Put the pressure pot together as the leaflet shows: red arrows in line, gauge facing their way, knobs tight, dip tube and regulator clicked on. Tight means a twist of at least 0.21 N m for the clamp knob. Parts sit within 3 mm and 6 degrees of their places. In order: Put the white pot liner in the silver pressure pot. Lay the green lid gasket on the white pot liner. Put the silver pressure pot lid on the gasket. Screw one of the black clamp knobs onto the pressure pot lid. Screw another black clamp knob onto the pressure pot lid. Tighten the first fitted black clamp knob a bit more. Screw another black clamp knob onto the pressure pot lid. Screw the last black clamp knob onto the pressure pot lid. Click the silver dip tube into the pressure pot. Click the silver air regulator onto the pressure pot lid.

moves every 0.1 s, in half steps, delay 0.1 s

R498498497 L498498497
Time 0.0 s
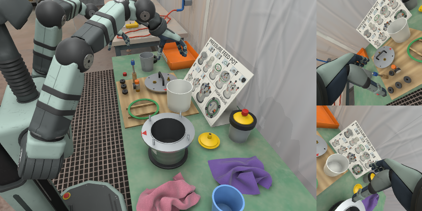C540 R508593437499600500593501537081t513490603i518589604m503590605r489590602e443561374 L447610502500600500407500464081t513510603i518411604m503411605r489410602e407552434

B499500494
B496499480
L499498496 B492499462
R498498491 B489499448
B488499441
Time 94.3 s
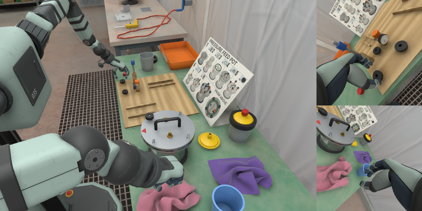C540 R500616318500600500584500555022t513522605i520556605m505556605r492534556e427549263 L440665522500600500401500486045t513489604i520432605m505432605r491466555e393554505

L496538511t500499500i500501500m500501500
L496536505t500498500i500501500m500501500
L497522500t499500500
hold
hold
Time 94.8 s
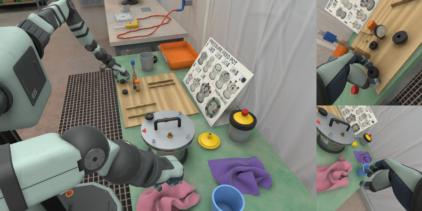C540 R500616318500600500584500555022t513522605i520556605m505556605r492534556e427549263 L440674524500600500401500486039t513486604i520434605m505435605r491466555e389564507

hold
Lt500499500i500502500m500502500
Lt500496500i500505500m500505500
Li500505500m500505500
Lt500496500i500505500m500505500
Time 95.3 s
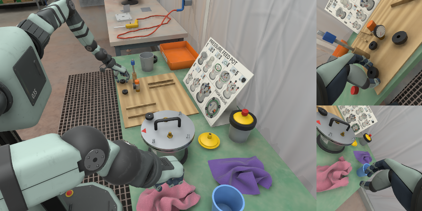C540 R500616318500600500584500555022t513522605i520556605m505556605r492534556e427549263 L441673524500600500401500486036t512485604i520436605m505437605r491466555e389564507

Lt500496500i500505500m500505500
Li500505500m500503500
Lt500501500i500503500m500500499
Lt500496499m500502499
Lt501491498i500503499m500504498r500500498
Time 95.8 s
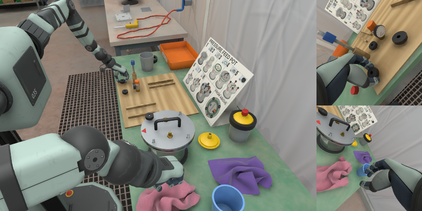C540 R500616318500600500584500555022t513522605i520556605m505556605r492534556e427549263 L441673524500600500401500486029t512483605i520442606m505441606r491466555e389564507

hold
Lt501491499i499504499m500505499r500500497
hold
Lr500500498
Lr500500498
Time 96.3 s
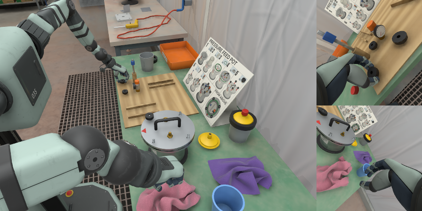C540 R500616318500600500584500555022t513522605i520556605m505556605r492534556e427549263 L441673524500600500401500486027t513482604i520442605m505442605r491466552e389564507

hold
L499494498i500504499r500500498
L499472498
L500444497r500499498
L504416495e525420481
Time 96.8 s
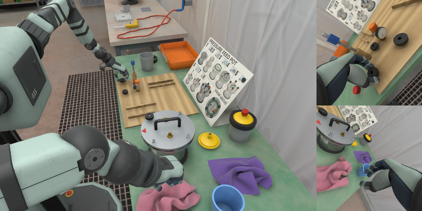C540 R500616318500600500584500555022t513522605i520556605m505556605r492534556e427549263 L441670524500600500401500486027t513482604i520442605m505442605r491466550e391561506

L504398492e521406471
L508392487t500491498r500499498
L513392480t500490498i499504499m500505498
L521398471t500489498i499505499m500506498e535410443
L528404461t500488498e537416437
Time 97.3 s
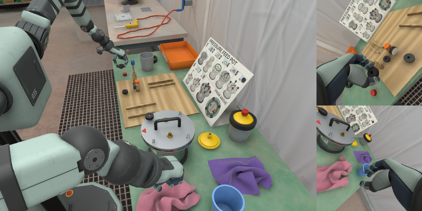C540 R500616318500600500584500555022t513522605i520556605m505556605r492534556e427549263 L443646521500600500401500485027t513482604i520442605m505442605r491464547e397537498

L537416447e544428432
L547428436e547438426
L554450426e546454432
L558470418
L559484415
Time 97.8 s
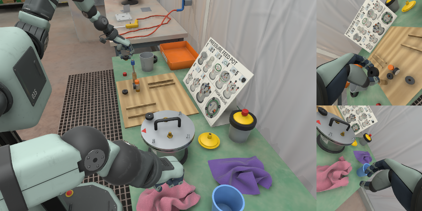C540 R500616317500600500584500555022t513522605i520556605m505556605r492534556e427549263 L455625504499600500401499485027t513481605i520442605m505442605r491464547e408518479

L562492413
L559494412502502499500
L557494409
L555494408
L555496408
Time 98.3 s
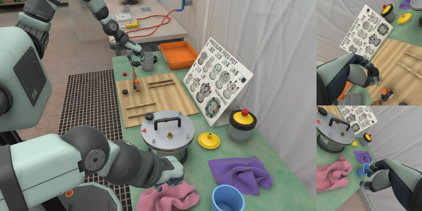C540 R500616317500600500584500555022t513522605i520556605m505556605r492534556e427549263 L471623479499600500401499486027t513481605i520442605m505442605r491464547e419514463

L551496408
L551494408
L551494408
L549496405499500498500
L547496404e518510428
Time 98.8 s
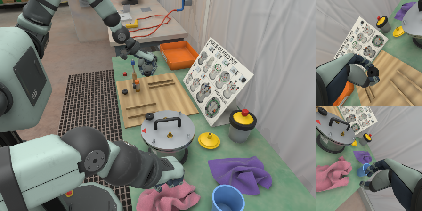C540 R500617317500600500584500555022t513522605i520556605m505556605r492534556e427549263 L485623454499600500401499486027t513481605i520442605m505442605r491464547e429513442

L547496406e515512434
L549496405e512514446
L547496404e514514472
L546496405e517516489
L544496406500500497500e522522489
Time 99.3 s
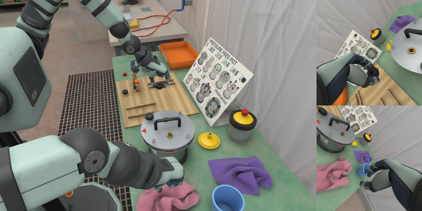C540 R500617317500600500584500555022t513522605i520556605m505556605r492534556e427549263 L497622430499600500401499486027t513481605i520442605m505442605r491464547e432516426

L544496406e525528481
L546496405e531534481
L546496405e534542482
L546496405e535550476
L544496406e535556471
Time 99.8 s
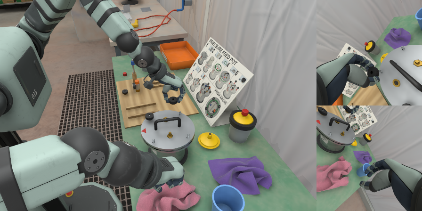C540 R500617317500600500584500555022t513522605i520556605m505556605r492534556e427549263 L510622404500600500401500486027t513481605i520442605m505442605r491464547e439523422

L543500407e537566467
L539520415e538580464
L532538430e537590462
L519548458e530580477
L506546485500500500500e521560491
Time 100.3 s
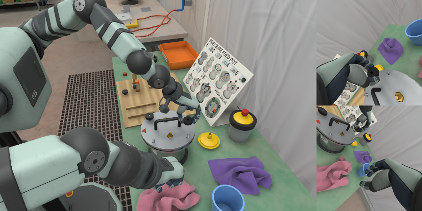C540 R500617317500600500584500555022t513522605i520556605m505556605r492534556e427549263 L521627378500600500401500487027t513481605i520442605m505442605r491464547e448542414

L498530501
hold
hold
hold
hold
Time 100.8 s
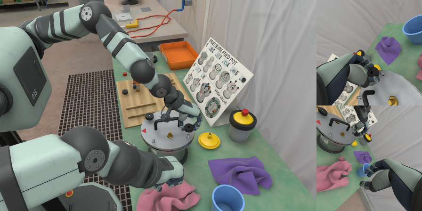C540 R500616317500600500584500555022t513522605i520556605m505556605r492534556e427549263 L522632377499600500401499487027t513481605i520442605m505442605r491464547e451549413

L498498501
hold
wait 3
L495498504
L496498505
hold
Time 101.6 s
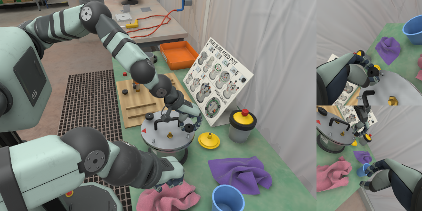C540 R500617317500600500584500555022t513522605i520556605m505556605r492534556e427549263 L522632377500600500401500487027t513481605i520442605m505442605r491464547e451549413

hold
hold
L497498500
L496502495
L497504492
L497504492
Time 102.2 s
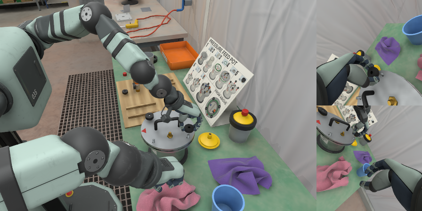C540 R500617317500600500584500555022t513522605i520556605m505556605r492534556e427549263 L522633377499600500401499487027t513481605i520442605m505442605r491464547e451549413

L498506497
L497510502e506518501
L497510502e506520505
L497508502e506518501
L497508502e503514498
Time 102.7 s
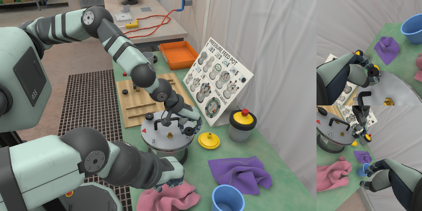C540 R500617317500600500584500555022t513522605i520556605m505556605r492534556e427549263 L522635376500600500401499487027t513481605i520442605m505442605r491464547e452552412

L497510502e504516495
L498512504
L498512504
L498510504
L498504504
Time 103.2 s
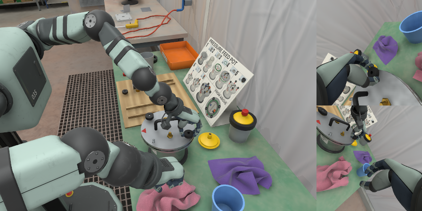C540 R500617317500600500584500555022t513522605i520556605m505556605r492534556e427549263 L522638375499600500401499487027t513482605i520443605m505443605r491464547e452555413

hold
hold
L498504507t499490498i499504499m500504499
L497506512t500496500i500501500m500501500e505510506
L495504526t500501500i500499500m500499500e508506524
L491504537503500500500e507500532
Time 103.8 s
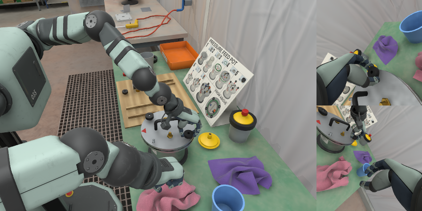C540 R500617317500600500584500555022t513522605i520556605m505556605r492534556e427549263 L522639376500600500401500487027t513482605i520442606m505443605r491464547e453555413

L478500537t500501500m500498500
L467496520t500503500i500497500m500496500r500501502
L479496486t500504500i500494500m500494500r500502505
L496498452r501502505e498526461
L506500435r500501505e498546451
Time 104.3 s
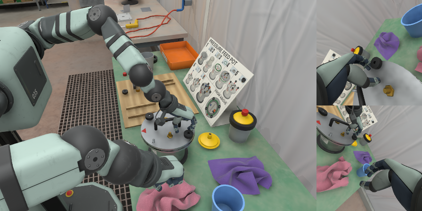C540 R500616318500600500584500555022t513522605i520556605m505556605r492534556e427549263 L518639380500600501401500486035t513485605i519437606m505438605r491466550e453553419

L508502431i501501500r500500504e496552448
L525502463i501504500r500500503
L540498507e501546484
L526498561i500501500
L496502594t500499500
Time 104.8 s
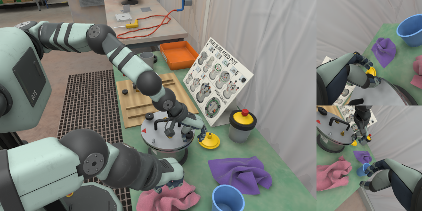C540 R500616316500600500584500555022t513522605i520556605m505556605r492534556e427549263 L525639372500600501401500487039t513487605i520435606m505436605r492466555e453564410

L464498572t495497499
L447498530t493492499
L462498476t498497500
L490498444
L502500430
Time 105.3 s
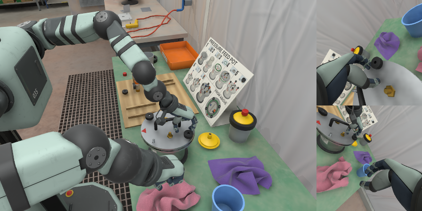C540 R500616318500600500584500555022t513522605i520556605m505556605r492534556e427549263 L518639380500600500401500486038t512486604i520435606m505436605r492466555e455558424

L506500432t500501500
L525500466
L542500513
L528498564
L495498586
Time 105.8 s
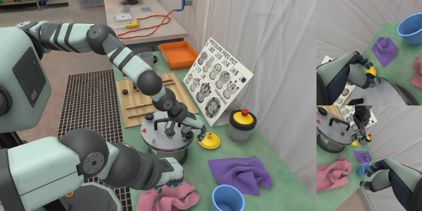C540 R500617317500600500584500555022t513522605i520556605m505556605r492534556e427549263 L524640371500600501401500486038t512486605i520435606m505435605r492466555e453564410

L463496573t496497500e514472585
L447498530t494492499
L461500479t499497500
L489498446
L504498432
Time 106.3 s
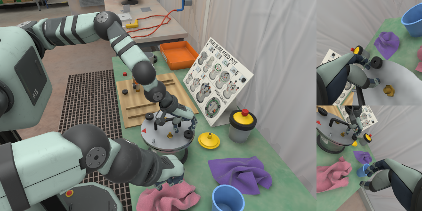C540 R500616318500600500584500555022t513522605i520556605m505556605r492534556e427549263 L518640380500600500401500486038t512486604i520435606m505436605r492466555e455559424

L508498431
L525500466
L541500511
L528498564
L497498588
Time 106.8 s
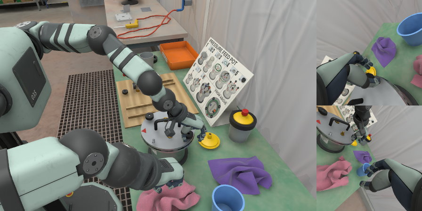C540 R500616317500600500584500555022t513522605i520556605m505556605r492534556e427549263 L525640372499600501401500487038t513486605i520435606m505435605r492466555e453565410

L464496575
L447498533t493492499
L460500477t498497499
L490498444t500499500
L502498430t501501500
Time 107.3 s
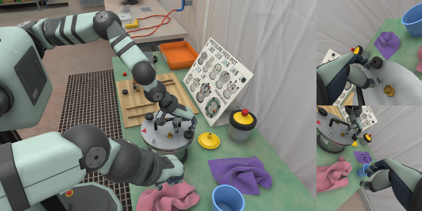C540 R500616318500600500584500555022t513522605i520556605m505556605r492534556e427549263 L518640380500600500401500486037t512485604i520435606m505436605r492466555e455558424

L508500431
L525500466i501505499
L541498511
L527496562i500500499
L497500588i500499500e518482587
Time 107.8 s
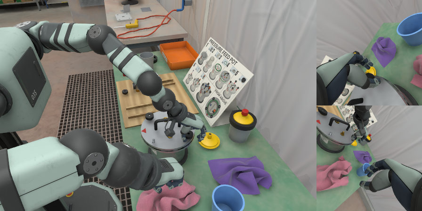C540 R500616317500600500584500555022t513522605i520556605m505556605r492534556e427549263 L525640372500600501401500487038t513486604i520436605m505435605r492466555e453564410

L466498574
L449498532t493492500
L460498477t498497500
L489496446
L504498432
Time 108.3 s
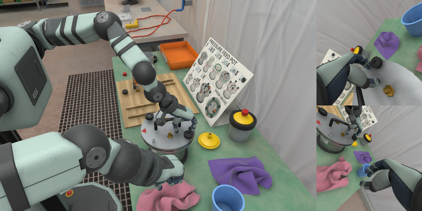C540 R500616318500600500584500555022t513522605i520556605m505556605r492534556e427549263 L518640380500600500401500486038t512486604i520435605m505436605r492466555e455559424

L508500431
L525502466i500505500
L541500511i500501500
L527498562
L497498588
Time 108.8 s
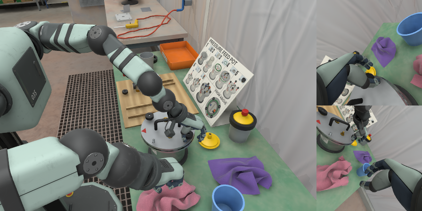C540 R500616317500600500584500555022t513522605i520556605m505556605r492534556e427549263 L525640372499600501401500487038t513486605i520436605m505436605r492466555e453565410

L464496575
L447496533t493492499e506480554
L460500477t499497500
L490498444t500499500
L504498429
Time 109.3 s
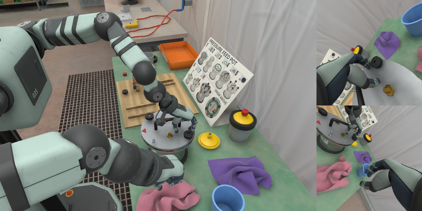C540 R500616318500600500584500555022t513522605i520556605m505556605r492534556e427548263 L518640380500600500401500486038t512485604i520435605m505436605r492466555e456559424

L506500432t501501500
L525500466i500505500
L542498513i500502500
L528498564
L498500590i500499500
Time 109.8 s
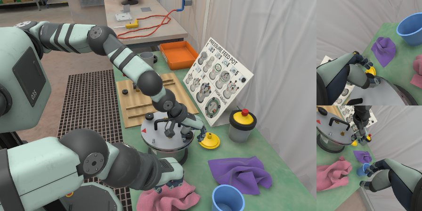C540 R500616317500600500584500555022t513522605i520556605m505556605r492534556e427549263 L525640372500600501401500487038t514486604i520436605m505435605r492466555e453565410

L464498572t495497500
L447498530t493491500
L460498477t498497500
L489498446
L504498432
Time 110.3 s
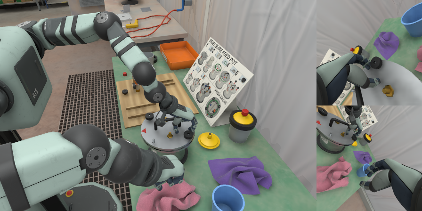C540 R500616318500600500584500555022t513522605i520556605m505556605r492534556e427549263 L518640380500600500401500486038t512485605i520435605m505436605r492466555e455559424

L506500432i501503500
L525500466i500505500
L541498511i500502500
L527498562
L497500588i500499500e518482587
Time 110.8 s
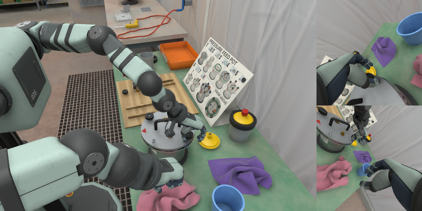C540 R500616317500600500584500555022t513522605i520556605m505556605r492534556e427549263 L525640372499600501401500487038t513486605i520436605m505435605r492466555e453565410

L466498574e513474586
L447498536t494492499e504478558
L457496503t499497500
L479498496t500499500
hold
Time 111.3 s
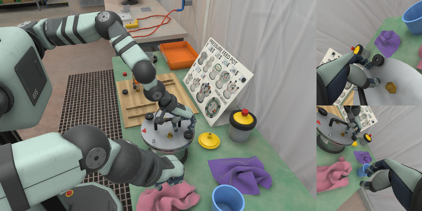C540 R500616318500600500584500555022t513522605i520556605m505556605r492534556e427549263 L517640383500600500401500486037t512485604i520435605m505436605r492466555e456559427

Lt500501500
L499498506
hold
L498498507
hold
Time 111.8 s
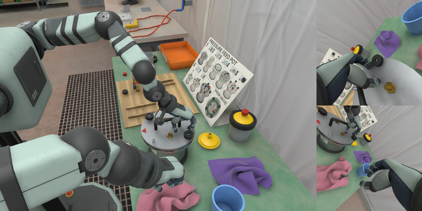C540 R500616317500600500584500555022t513522605i520556605m505556605r492534556e427549263 L517640383500600500401500487038t512486605i520435605m505436605r492466555e456559427

hold
L498498501
hold
hold
L502500476
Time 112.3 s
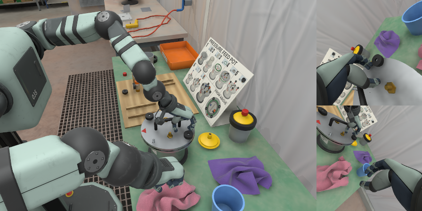C540 R500617317500600500584500555022t513522605i520556605m505556605r492534556e427549263 L517640383500600501401500487038t512486605i520435605m505436605r492466555e456559427

L507500450
L508498434
L506498435i501502500
L525500466i501504500
L542500509
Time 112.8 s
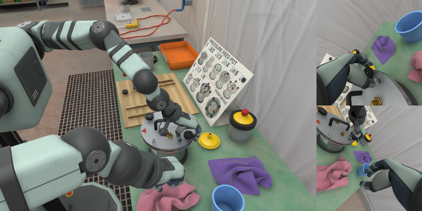C540 R501617317500600500584500555022t513522605i520556605m505556605r492534556e427549263 L520640370499600500401499487039t512486605i520435605m505434605r492466555e454563414

L529498561
L496498591
L464498578t495496500
L447498533t493491499
L460498477t498497500
